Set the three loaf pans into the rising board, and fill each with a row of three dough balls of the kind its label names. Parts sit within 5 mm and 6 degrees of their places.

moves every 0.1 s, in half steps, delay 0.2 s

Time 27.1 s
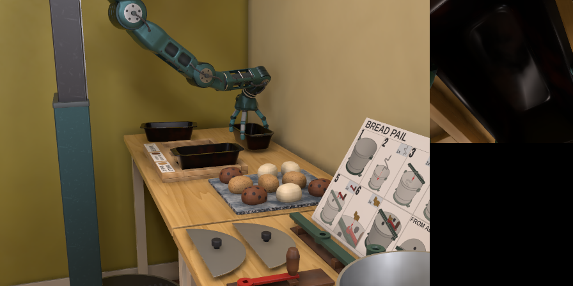C513 R528608762500600499573500431147t500418652i576544650m435538653e484547717

R500440500
R500462500
hold
hold
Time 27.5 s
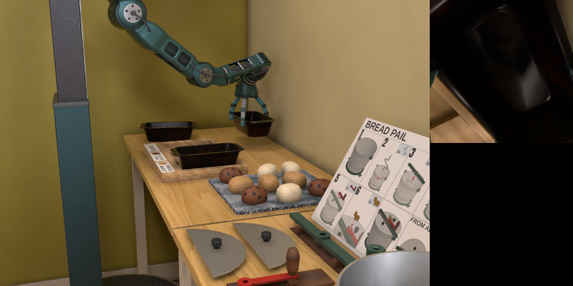C513 R528596762500600500573500431147t500418652i576544650m435538653e484547718

hold
R499486498501510497500
R497476497501520497500
R491474493500528500500
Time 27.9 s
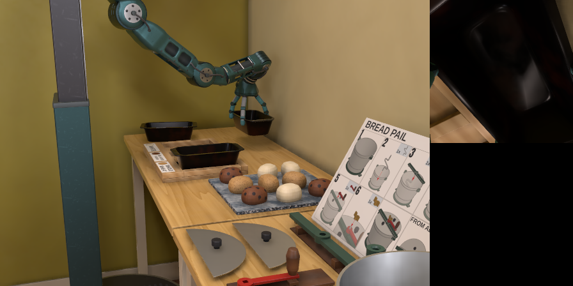C513 R528596762500600500571500429147t500418652i576544650m435538653e484547717

R487476488500534500500
R483482483500536500500
R481486484500536500500
R481488484500536500500
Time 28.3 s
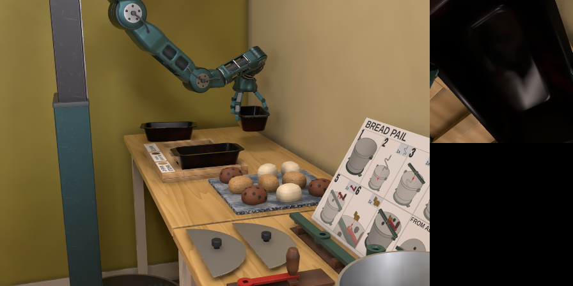C513 R526591760500600500552500414147t500418652i576544650m435538653e480553714

R481490484502536499500
R481492484500536500500
R481494484499536498500
R481494484499534498500
